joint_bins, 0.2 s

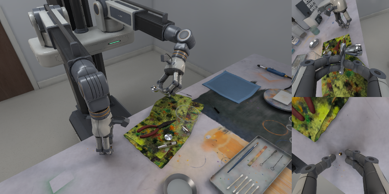R joints 5 88 272 0 -87 34, 745 -235 22, 2 0 -100, 77 -64 2, 22, tips 0 -20 145, 12 19 146, -12 19 147. L joints 4 86 170 52 -72 -22, 718 34 101, 32 -73 -60, -91 -6 -42, 5, tips 0 15 130, 12 -7 131, -12 -7 131. Torso joints 596. Camera 1149 -351 543, -65 44 -62, 59 81 -3

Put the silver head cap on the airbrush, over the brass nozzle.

128 128 128 128 128 128 44 128 128 128 128 128 128 128 128 128 128 128 128 128 128 128 0 128 128 128 128 128 128 128 128 128 128
